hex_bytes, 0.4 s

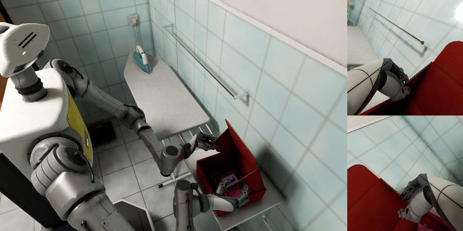R 206 799 424, 62 14 77, 78 0 -62, 32, tips 15 27 134, 25 75 135, 7 75 135, -12 75 131. L 151 797 612, 94 34 -8, -8 0 -100, 3, tips 17 -43 133, 25 -63 135, 6 -61 135, -11 -57 131. Base. Camera 999, -4 70 71, 100 6 0

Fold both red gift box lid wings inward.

7887D87D2800800800B2980080080080080080080080080080080080078C8207E3800800800FFE800800800800800800800800800800800800800800800
